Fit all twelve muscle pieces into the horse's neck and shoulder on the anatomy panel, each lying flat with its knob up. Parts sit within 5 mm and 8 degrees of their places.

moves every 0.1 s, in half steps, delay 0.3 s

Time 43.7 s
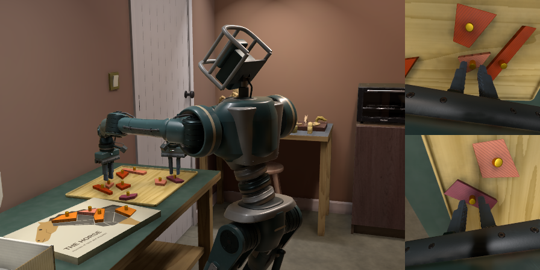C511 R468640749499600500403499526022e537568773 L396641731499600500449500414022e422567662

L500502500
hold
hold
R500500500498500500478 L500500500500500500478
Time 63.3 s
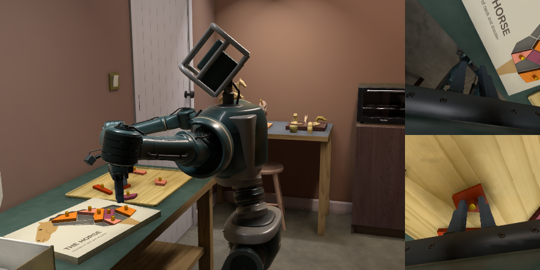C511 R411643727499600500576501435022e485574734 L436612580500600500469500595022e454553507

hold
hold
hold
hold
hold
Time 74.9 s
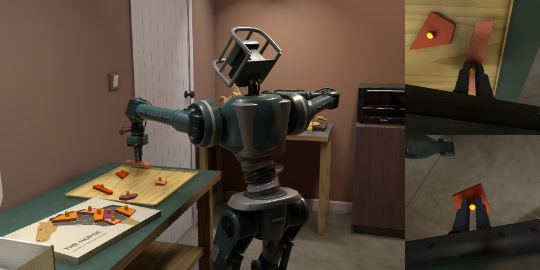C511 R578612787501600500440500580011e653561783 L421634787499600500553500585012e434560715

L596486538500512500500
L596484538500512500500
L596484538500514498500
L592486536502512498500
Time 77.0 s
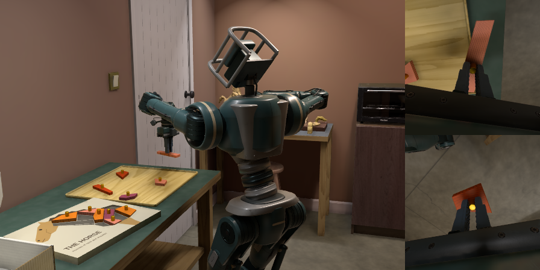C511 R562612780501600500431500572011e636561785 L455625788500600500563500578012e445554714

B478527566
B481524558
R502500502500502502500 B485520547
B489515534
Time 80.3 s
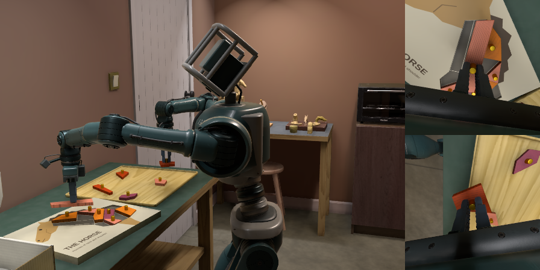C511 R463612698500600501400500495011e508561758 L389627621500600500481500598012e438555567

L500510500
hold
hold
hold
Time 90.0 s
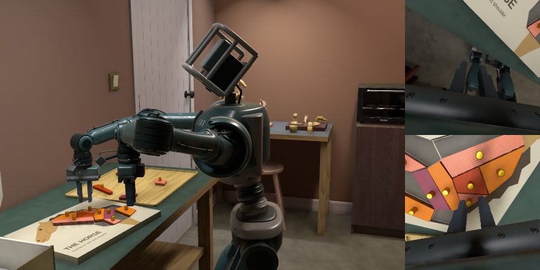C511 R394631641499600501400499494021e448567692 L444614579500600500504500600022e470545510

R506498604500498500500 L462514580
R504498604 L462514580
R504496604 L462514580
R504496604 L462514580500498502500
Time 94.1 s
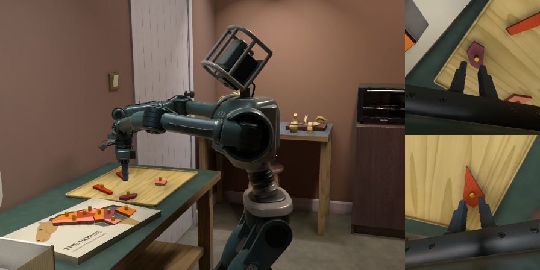C511 R403626771499600500402499480021e477565780 L423627688500600500491500600022e462557626

hold
hold
hold
hold
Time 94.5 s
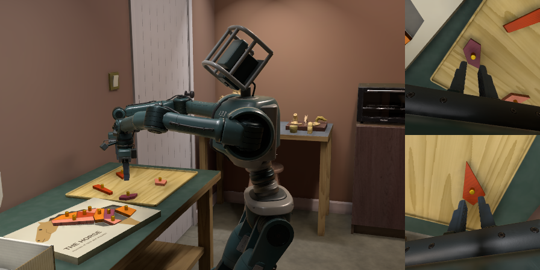C511 R403626772499600500402499480021e477565782 L423627690500600500490500600022e463557628

hold
R500514502 L500512502
R502528502 L503528504
R502546502 L503546504
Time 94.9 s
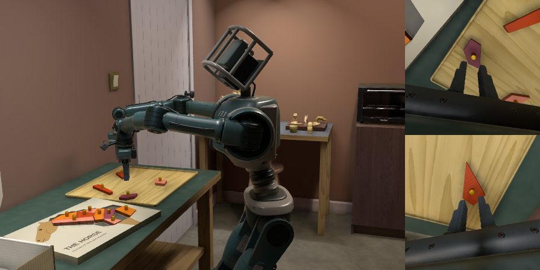C511 R403626772499600500402499480021e477565782 L423627690500600500490500600022e463557628

R500556502 L502556502
R500556502 L500554502
R500548500 L500546502
R500534500 L500534500
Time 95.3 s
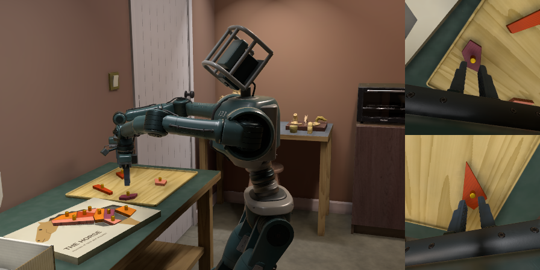C511 R403632773499600500402499480021e477568782 L423633690500600500490500600022e463560628

R500518500 L500520498
R500506500 L500508500
R500502500
hold
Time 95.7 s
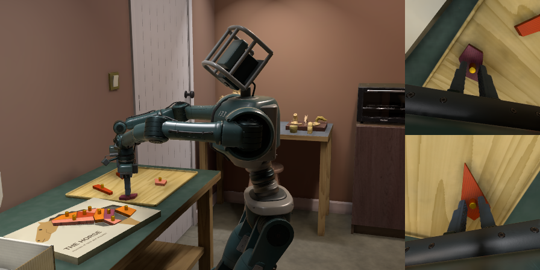C511 R403643773499600500402499480021e477573781 L424644690500600500490500600022e463566630

hold
R500500500500500500478 L500500500500500500478
hold
hold
hold
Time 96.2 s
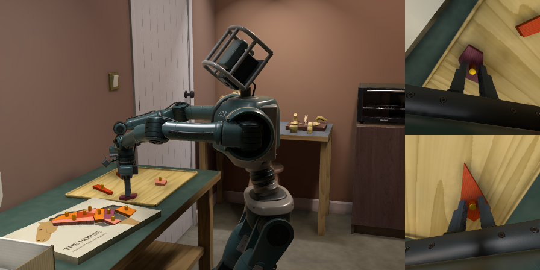C511 R403643773499600500402499480021e476573781 L424644690500600500490500600022e463566630

hold
hold
R502474500 L500472498
R508448497500496500500 L499446492500504500500
R528434486500482500500 L495440462500518500500
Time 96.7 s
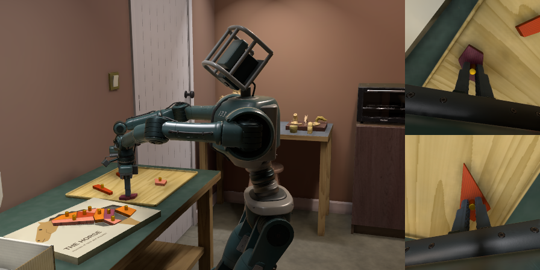C511 R403643773499600500402499480011e476573781 L424644690500600500490500600012e463566630

R555440473500470500500e544462543 L493454432500532500500
R572454462500466500500 L490470413500536500500
R583466457500464498500 L489484405500538500500
R587474458500464498500 L489492403500538498500
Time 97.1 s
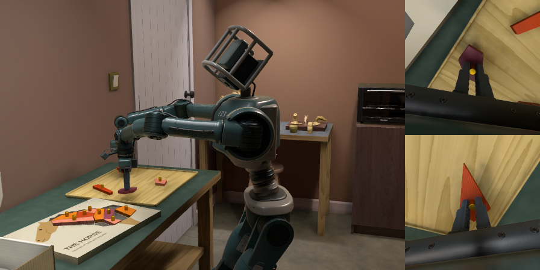C511 R404636772499600500403499477011e480569785 L423637689500600500494500600012e462561626

R585476458500464498500 L489492403500538500500
R587474456500464498500 L489492403500536500500
R587474456500462498500 L489492403500536500500
R585474456500462498500e537492519 L487492405500538500500
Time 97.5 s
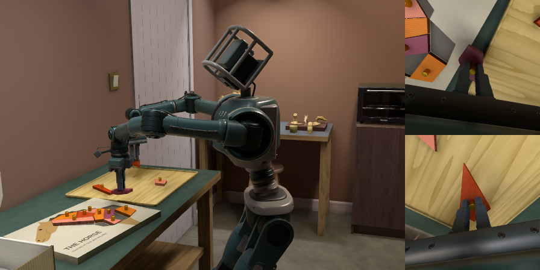C511 R423626763498600500414499449011e491565795 L421631667500600500525500597012e463557607

R585474456500464498500e532492516 L487492405500538500500
R587474456500464498500e530496514 L489492405498538500500
R587476456500464498500e526498511 L489492403498538500500
R585474456500464498500e524496511 L489496403500538500500
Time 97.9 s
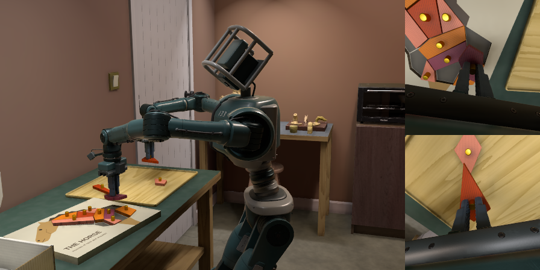C511 R441621753498600500431499427011e501564800 L418629645499600501551500586012e467556590

R583476459499464496500e517496508 L488500409500536500500
R570480464499470496500e508492503 L491516435500530500500
R551484475500478498500 L495530462500522500500
R528492486500488498500 L498526484
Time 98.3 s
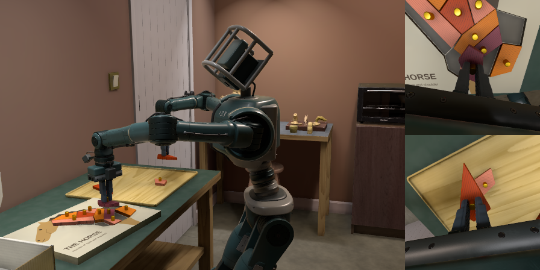C511 R460615744498600501453500412011e507563803 L415628624500600500573500568012e473557577

L497512496
L500504500
hold
hold
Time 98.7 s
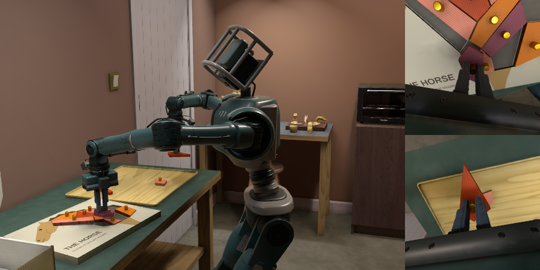C511 R471612738499600501468500405011e508562803 L414632614500600500583500555012e475560573

hold
hold
hold
R500500498
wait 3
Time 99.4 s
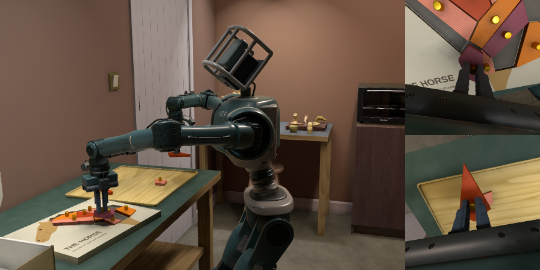C511 R472612738500600500469500405011e508562803 L414633614500600500583500555012e475560573

L500512498488502502500
L499522496480502505500
L500524498482500504500
L500520500488500502500
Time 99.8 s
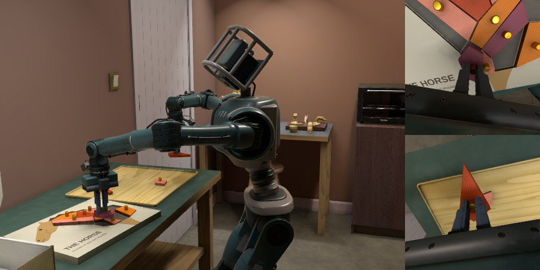C511 R472612738500600500469500405011e508562803 L414633614499600499583501555012e475560573

L500516500494500501500
L500512500
L501506504e497494506
L501502506e499494504
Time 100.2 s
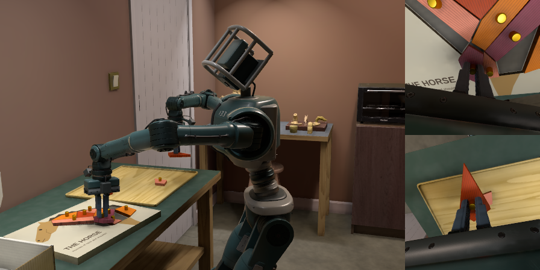C511 R472612738500600500469500405011e508562803 L414638614497599488584509554012e473561577

L501500504508500499500
L500504500514500496500
L497506496516500496500
L500508498514500496500
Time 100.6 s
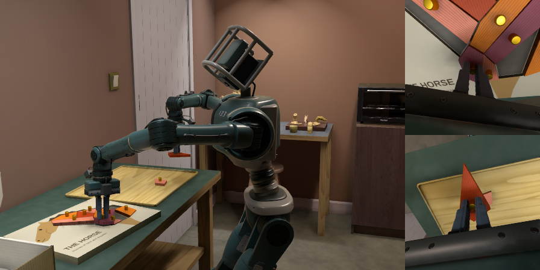C511 R472612738500600500469500405011e508562803 L414639615497599488584509554012e472560578

L500508498508500499500
L500506498
L500504498500500500500
L500504500
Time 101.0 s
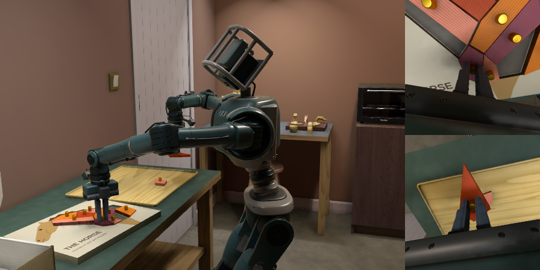C511 R472612738500600500469500405011e508562803 L414641614500600498584501555012e474563575

L500504500
L500504500
hold
hold
L500504500500500500510
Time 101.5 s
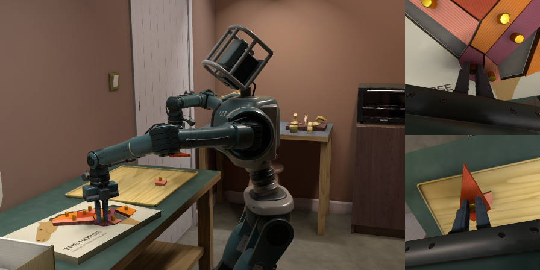C511 R472612738500600500469500405011e508562803 L414642614500600499584501555012e474564575

hold
hold
hold
hold
hold
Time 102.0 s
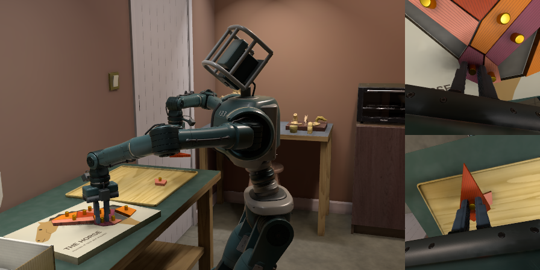C511 R472612738500600500469500405011e508562803 L414642614500600499584501555022e474564575

R487502478500490500500 L500488500
R473506451500480500500 L502472500
R463510430500474500500 L504460499500502500500
R455512417500470502500 L510456499500506500500
R452514412498466502500 L524460497500510498500
R452514410498464500500e418488426 L534464496500512500500
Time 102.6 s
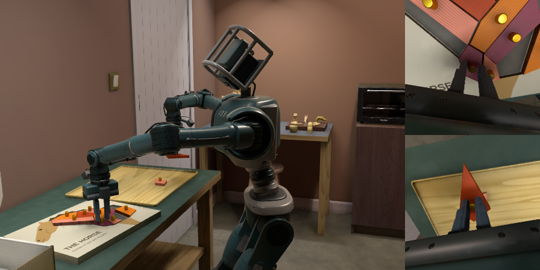C511 R469612733500600501476501403011e501560800 L414640614500600499584501555022e474563574

R452512412500466500500 L542472494500514500500
R452512412500466502500 L546478494500514500500
R452514412498466502500 L548482494500514498500
R452514412498466500500 L550484493500514498500e531482472
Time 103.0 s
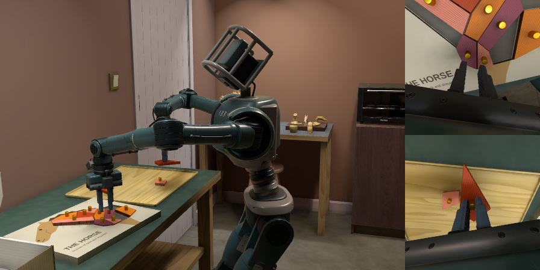C511 R459615714500600501501501400011e481558785 L419631613499600499587501549022e478558570

R452512412500464500500 L550486493502514500500
R452512412500464502500 L548486494502512500500
R452514412498466502500 L548484494500512498500
R450512412498466502500e476506410 L550484493500514498500
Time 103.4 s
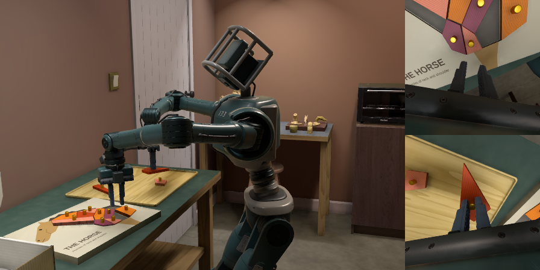C511 R449618697499600501523501403011e467558766 L428627612500600499591501540022e484555563

R450512412500466500500 L550486495500514500500
R452510414500466502500 L550486493500514500500
R460510429498472502500 L550484493500514498500
R469508450498476502500 L548484494500514498500
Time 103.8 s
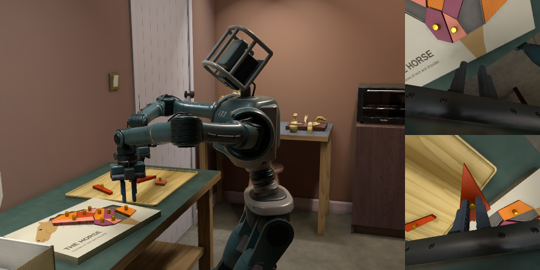C511 R437621675499600500551501414011e460561746 L440623610500600499595501530022e491554557

R482504474500472500500 L548484494500512500500
R493500493500460500500 L550486493500512500500
R498498500500444500500e500498502 L548486494500514498500
R500500502500432500500 L548484496500514498500
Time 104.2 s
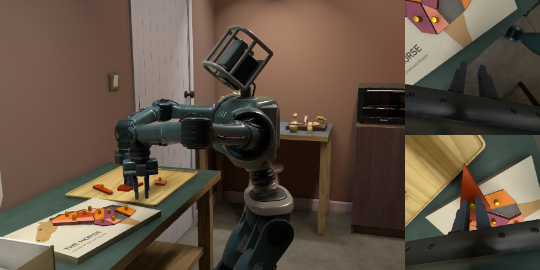C511 R429624659498600500568501427011e458564729 L450620609499600499598501519022e498554552

R500500502500426500500 L548484496502514500500
R500500502502424500500 L550486493502514500500
R500498500502424500500e499500496 L550486493500514498500
R500500500500426500500 L548486494500512498500
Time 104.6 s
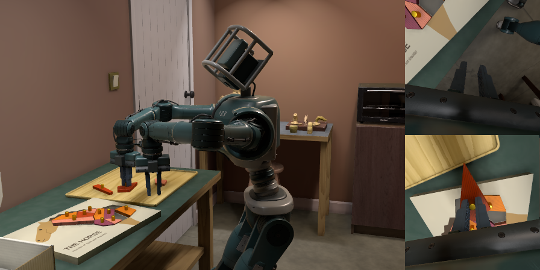C511 R428623658498600500588502453011e458564727 L459617608500600499599500511022e506555548

R500500500500438500500 L538488495500510500500
R500500500500454500500 L530492496500508500500
R500498500500474500500 L516496498
L504498499500502498500
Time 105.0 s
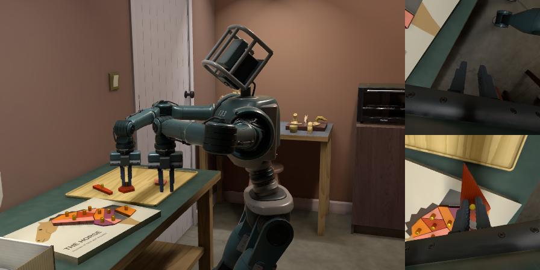C511 R428624658498600500599502516011e458565727 L471613606500600500600500499022e514557544

R498500500
hold
B500501501
B502505507
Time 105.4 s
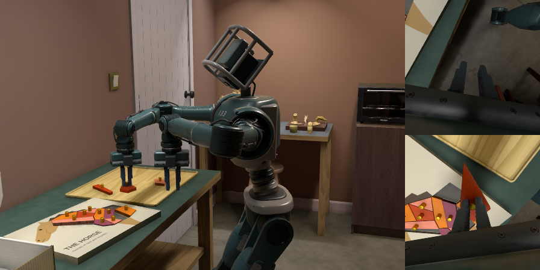C511 R428623659498600500593502537011e458566728 L475612605500600500600500495022e517558543

B506513517
B510521527
R499502496502500500500 B512526533
B511525532
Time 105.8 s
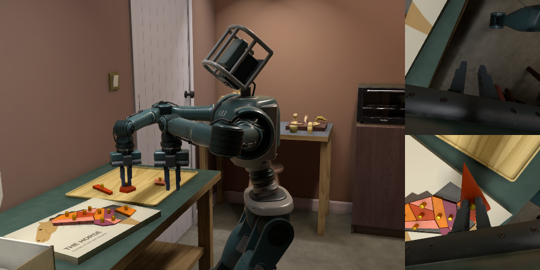C511 R428623657498600500593502538011e457566726 L476612604500600499600500496022e518558542

B508520525
B505511515
hold
hold
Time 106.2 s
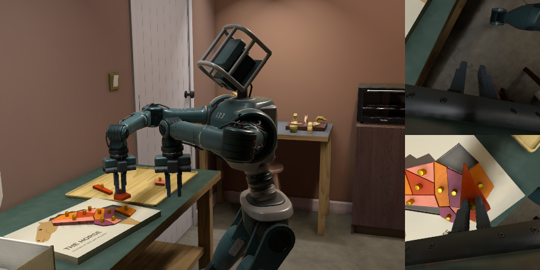C511 R426624635498600500589501546011e449566707 L478612587500600500600500505022e526558529

R500498502
hold
hold
hold
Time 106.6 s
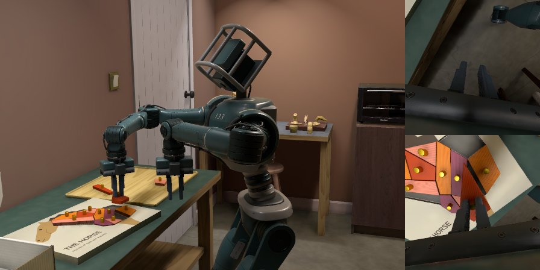C511 R426624629498600500588501548011e447566702 L479612582500600500600500508022e528558526

hold
R500516500
R500532500
R500538502
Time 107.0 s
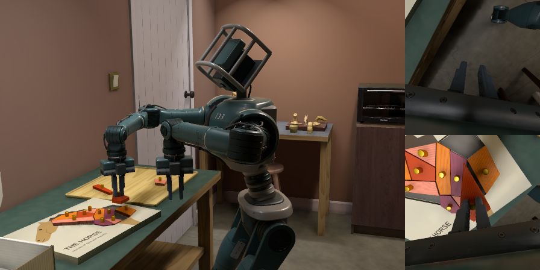C511 R426624630498600500588502548011e447566702 L479612583500600500600500508022e528558526

R500532502500500498500
R500520500
R500510500
hold
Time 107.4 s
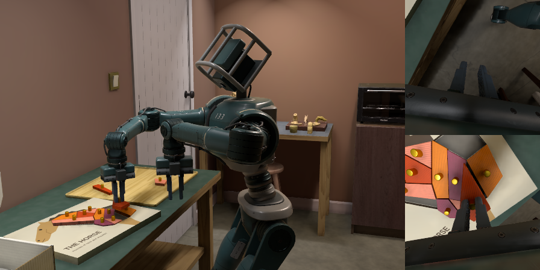C511 R426630630498600500588501548011e447569702 L479612583500600500600500508022e528558526

hold
R500500500
hold
hold
R502508498491500495500
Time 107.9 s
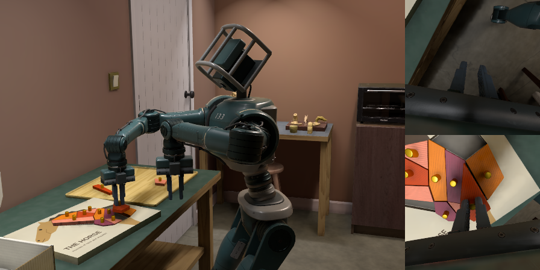C511 R426632630499600500588501548011e447570702 L479612583500600500600500508022e528558526

R501516496483500492500
R500518498485500492500
R500514500489500495500
R500514500
R500510502498500498500
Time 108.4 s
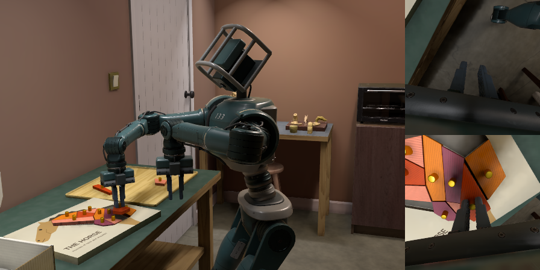C511 R426634629503600492588501548011e447573704 L479612583500600500600500508022e528558526

R497506504
R495504509502500500500
R499506504506500503500
R500508500513500506500
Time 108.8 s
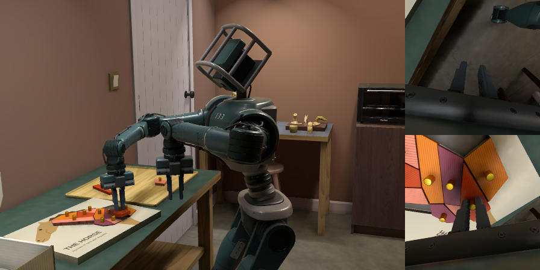C511 R426637630505599489588501548011e447576707 L479612583500600500600500508022e528558526

R502510498515500508500
R502512498513500508500
R500510498
R502506498
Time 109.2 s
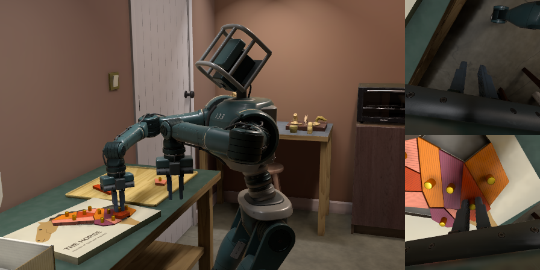C511 R425639630502600495588501548011e447575705 L479612583500600500600500508022e528558526

R502504498
R502504498
R500504500
R500504500
